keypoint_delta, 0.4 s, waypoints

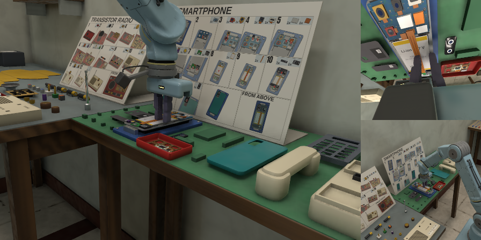R -37 184 673, 0 100 0, 73 0 -69, 16. Camera 222, 1 28 96, 100 -4 0

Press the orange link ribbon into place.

R501498501489500506504500493
